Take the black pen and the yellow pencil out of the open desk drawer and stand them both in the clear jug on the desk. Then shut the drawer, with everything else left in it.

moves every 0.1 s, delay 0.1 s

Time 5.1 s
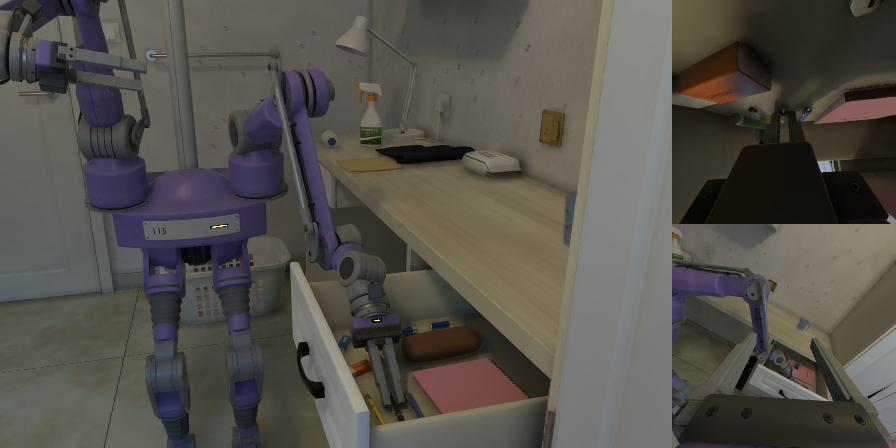C518 R424512476591519536540464416080e366473554 L522635431517558420598500521011e484524532

hold
hold
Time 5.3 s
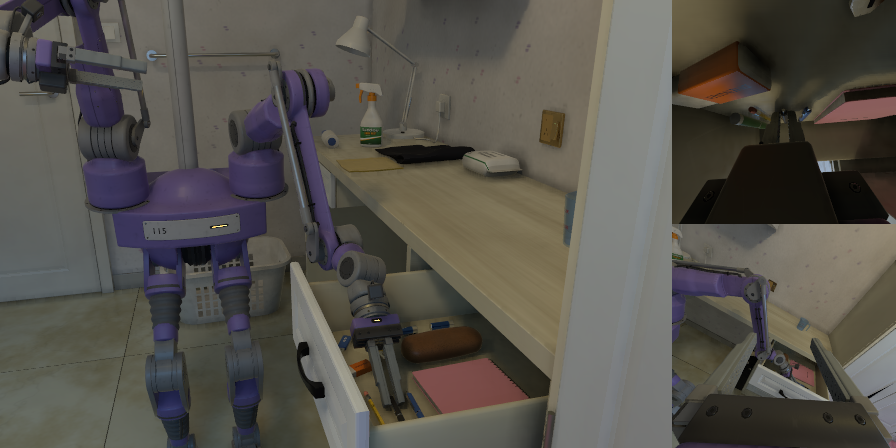C518 R424512476591519536540464416080e366473554 L522635431517558420598500521011e484524532

L501494500
L502485500
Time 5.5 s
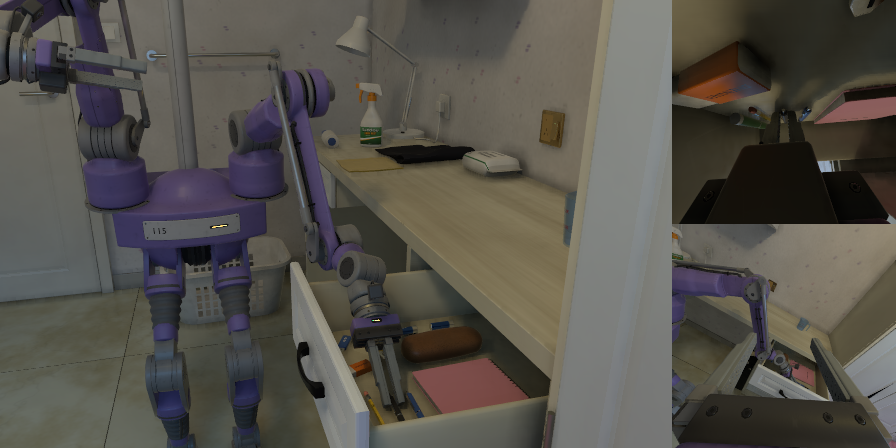C518 R424512476591519536540464416080e366473554 L522635431517558420598500521011e484524532

L502476500
L501468501
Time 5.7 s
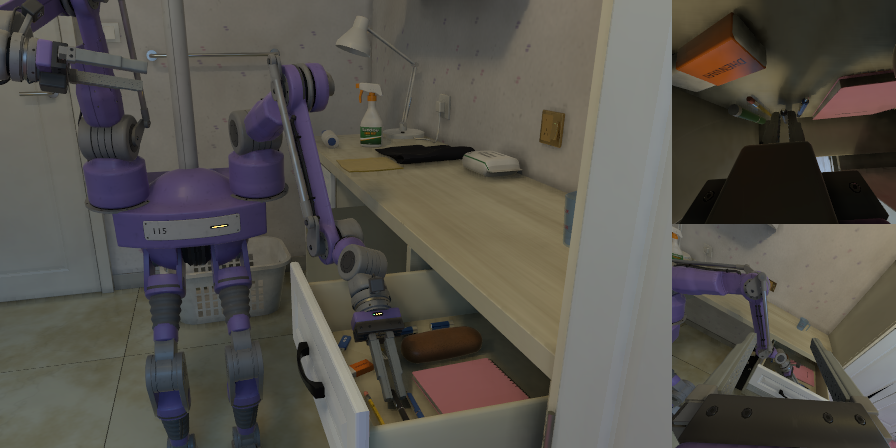C518 R424512476591519536540464416080e366473554 L522632431517558420598500521011e483521533

L502456501499501499500
L504447501500501497500
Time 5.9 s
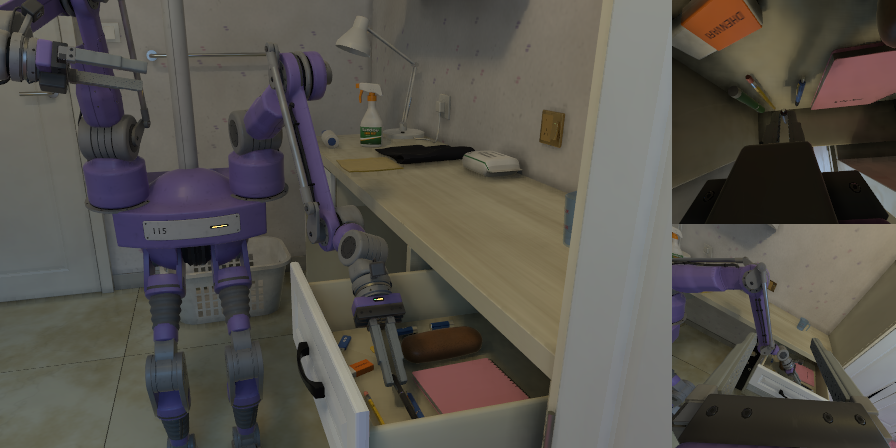C518 R424512476591519536541464416080e366473554 L523623432517558420598500521011e482515535

L507442504502503491500
L510442507504506484500
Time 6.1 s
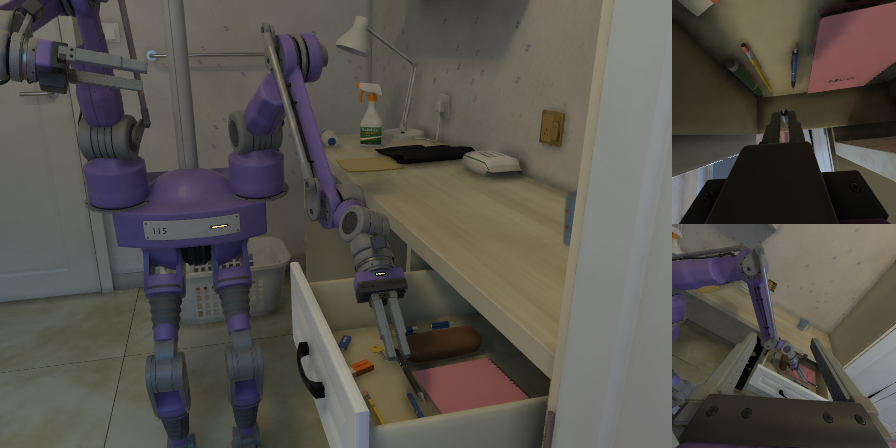C518 R424512476591519536541464416080e366473554 L524611432518558421598496519011e480507540

L513446508506508477500
L515451510508510472500
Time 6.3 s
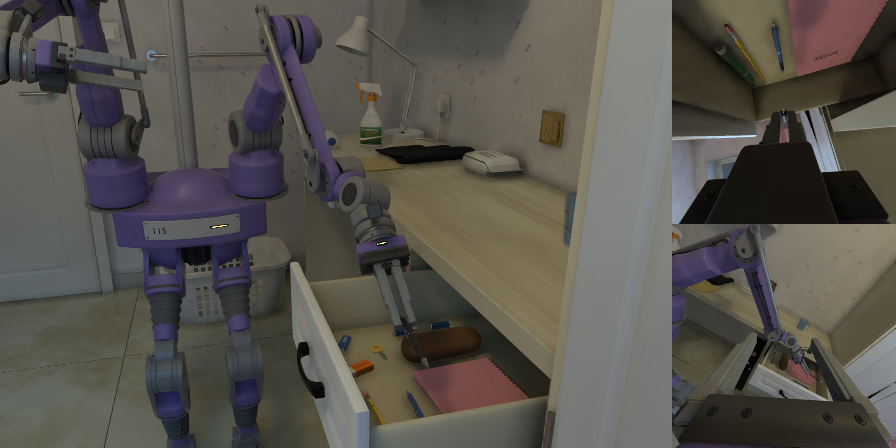C518 R424512476591519536541464416080e366473554 L526598434522558422597481513011e477498546

L516456511511511470500
L518460513513511470500
